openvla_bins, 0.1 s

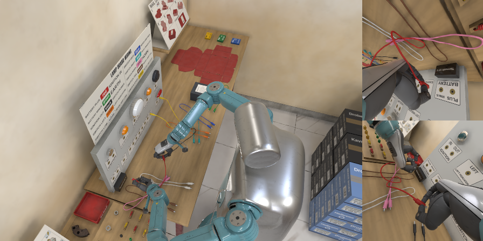R -96 199 1407, 1 63 77, -98 16 -12, 0, tips 17 36 105, 19 57 107, 7 44 63. L -238 298 1325, -90 -32 30, -33 3 -94, 2, tips 18 -35 106, 19 -56 108, 7 -46 62. Base. Camera 1329, 0 -64 -77

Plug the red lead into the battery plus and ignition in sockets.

121 127 123 127 117 116 0 128 128 128 128 128 128 128 128 128 112 130 131 127 124 121 1 128 126 127 128 130 127 128 128 128 128 128 128
